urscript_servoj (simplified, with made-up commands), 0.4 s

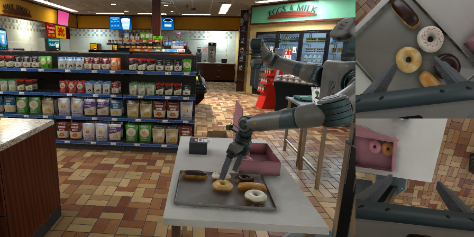R joints 107 65 -79 123 -68 107 -117, 448 -344 415, 0 0 -100, 0 -100 0, 128. L joints 80 53 -100 97 78 -55 11, 658 308 83, 24 -19 -95, -59 -81 1, 107. Torso joints 778. Base. Camera 830 1578 630, 5 -97 -23, -100 -6 2
right: servoj([1.8752, 1.1273, -1.3826, 2.1549, -1.1947, 1.8754, -2.0435])
right: rq_move(0)
left: servoj([1.3901, 0.9321, -1.7473, 1.7015, 1.3587, -0.9563, 0.1941])
left: rq_move(42)
set_torso([0.778])
set_base([0.000, 0.000, 0.0000])

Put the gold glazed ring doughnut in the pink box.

right: servoj([1.8772, 1.1270, -1.3819, 2.1539, -1.1921, 1.8773, -2.0429])
left: servoj([1.3910, 0.9159, -1.7521, 1.6245, 1.3913, -0.9369, 0.1310])
set_torso([0.777])
set_base([0.000, 0.000, -0.0005])
